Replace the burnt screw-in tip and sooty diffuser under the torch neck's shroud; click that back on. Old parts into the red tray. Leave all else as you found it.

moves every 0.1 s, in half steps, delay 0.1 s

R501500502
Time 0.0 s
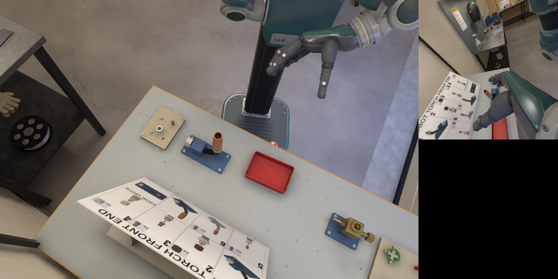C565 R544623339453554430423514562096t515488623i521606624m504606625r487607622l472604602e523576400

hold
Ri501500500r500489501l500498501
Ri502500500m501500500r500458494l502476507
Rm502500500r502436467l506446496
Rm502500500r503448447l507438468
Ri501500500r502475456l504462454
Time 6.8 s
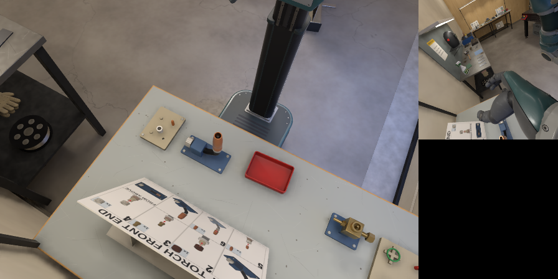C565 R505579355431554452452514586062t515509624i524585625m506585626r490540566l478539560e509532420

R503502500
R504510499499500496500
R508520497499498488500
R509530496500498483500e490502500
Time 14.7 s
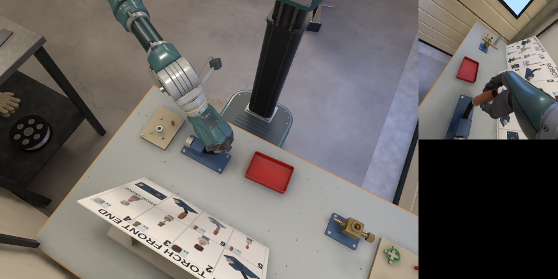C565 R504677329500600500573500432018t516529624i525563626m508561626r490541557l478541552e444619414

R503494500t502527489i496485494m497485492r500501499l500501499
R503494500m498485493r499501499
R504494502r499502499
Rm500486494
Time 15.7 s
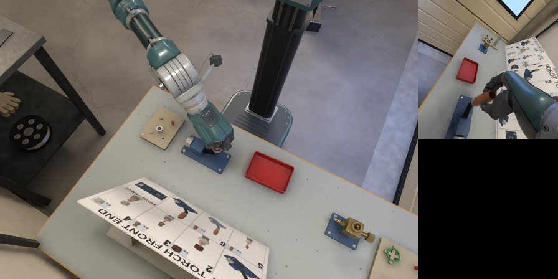C565 R504675329500600500573500432018t516529624i523563625m506561625r490543556l478542551e444619414

R504490502t500516495i498490497m500491497
Rt500515496i498491497m500492497
R503496500t501516495
Rt501518495i498490497
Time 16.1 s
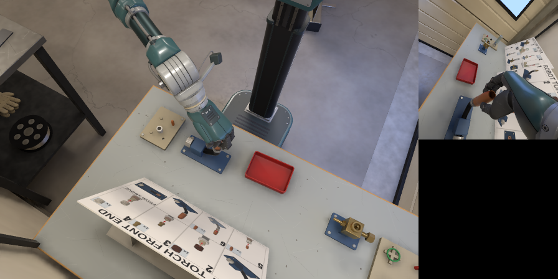C565 R504674330500600500573500432019t515528624i524563625m506560626r490543556l478542551e444618414

Rt501520494m500491496
R504494502i498489497
R504478502
R502456503
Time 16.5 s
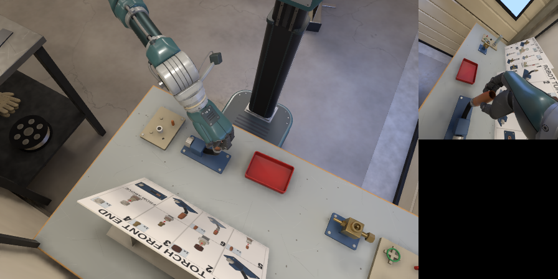C565 R504673330500600500573500432019t515528624i524563625m506560625r490543556l478542551e444617414

R501438502
R499434498e499468498
R484454482e502478493
R467486465e506496488
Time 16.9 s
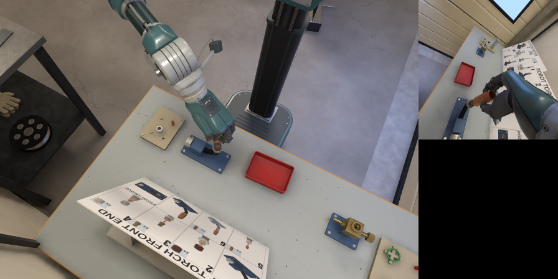C565 R504661329500600500573500432019t515528624i524563626m506560625r490543556l478542551e443612414

R457532455
R454566455
R459584458
R465588463
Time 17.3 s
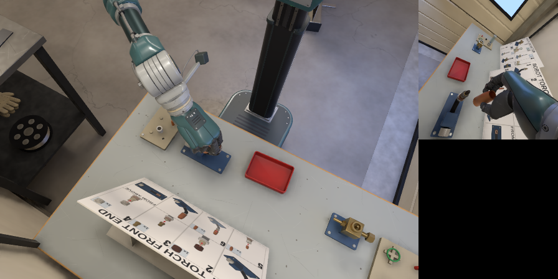C565 R494670320500600501573500432019t515528624i524563626m506560625r490543556l478542551e446619410

R474594472e520548480
R480596480e519546486
R489590488e519548489
R496582495e518548494
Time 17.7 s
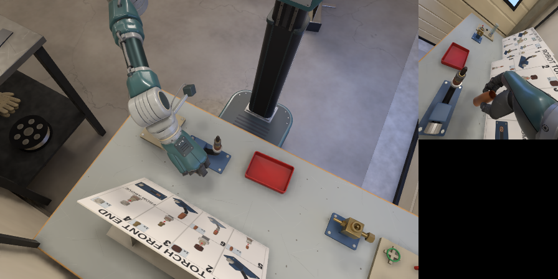C565 R488689315500600501573500432019t515528624i524563626m506560625r490543556l478542551e450629407

R502566499e515536496
R503552500500502500500e514528495
R503532500e511522494
R503518500e506512498
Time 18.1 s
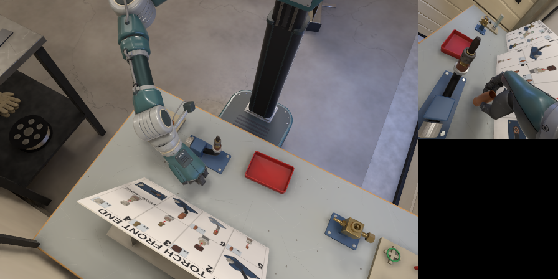C565 R488703314500600501573501431019t515528624i524563626m506560625r490543556l478542551e453635406

Re503504500
hold
hold
hold
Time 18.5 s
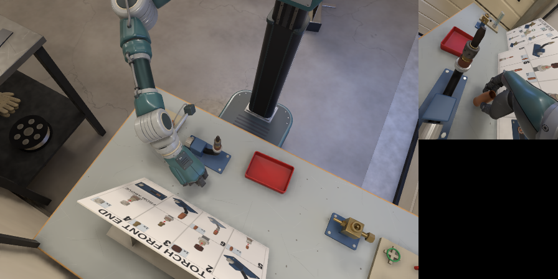C565 R488704314500600500573500431019t515528624i524563626m506560625r490543556l478542551e453635406

Rt500510497i499494498m500496498
R504500502500502500500t500501500i500499500m500499500
R504500502500504500500t500499500i500501500m500501500
R503498500500504500500t500499500i500502500m500502500
R503498500500504500500t500499500i500503500m500503500
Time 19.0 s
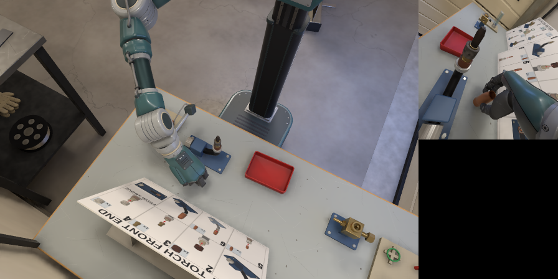C565 R488704314500600501571500430022t515526624i525564626m506561626r490543556l478542551e452635406

R503496500498504501500t500498500i500503500m500503500
R503494500498504501500t500492500i500508500m500511500r500498503l500499503
R501490502t500487500i499513500m500515500r500499503
R501478502t500489500m500513500r500498506l501498506
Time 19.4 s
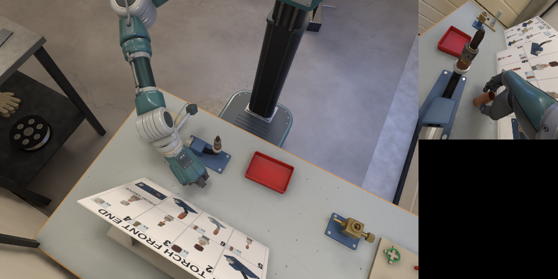C565 R488704314500600500570500428033t515521624i524570626m506569626r490542557l478541552e452635407

R501460502500498500500t500495500r500499503l500499503
R503442500500496500500r500500502l500500503
R504434502500494500500t500501500m501501500r500500502l500500502e490464497
R504436502500494500500t500501500
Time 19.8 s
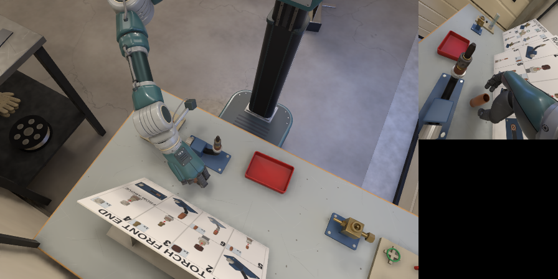C565 R488695314500600500571500429051t515513624i524579626m506579626r490541561l478540557e450629407

R502446503r500500502
R504468502500498500500r500500502l501500501
R503488500r500500502
hold
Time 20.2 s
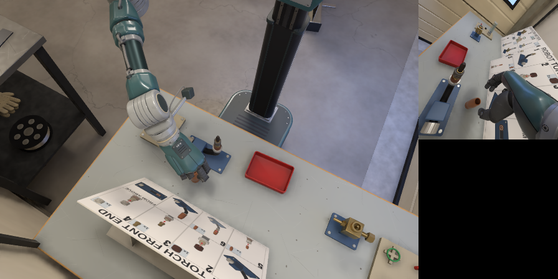C565 R488686314500600499573499431050t515514624i524579626m507579626r490541564l478540558e449626407

Rr500499501l500499501
hold
Rt500497501i499504501m499496498
Rt500489501i497513501m498479487
Rt500481500i494521499m499467468
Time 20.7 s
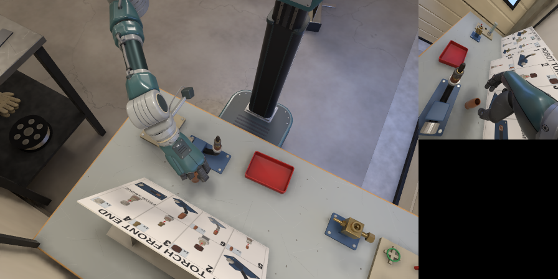C565 R488686314500600499573500431052t515512625i523581626m506577624r490540565l478539559e449626407

Rt500478498i494521497m500472458r500500501
Ri494514497m501485467
hold
Rt500497499m501498493
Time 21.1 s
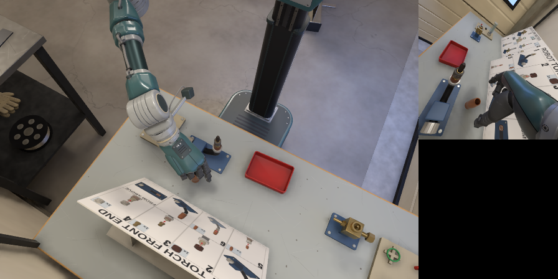C565 R488686314500600500573500431070t515489623i516605624m506544581r490540566l478539560e449626407

Rm501500495
R503496500501502502500t500506501i500497501
R505484504500514500500t500512502i500492502m500501498
R506472505500528500500t500515500i500489501
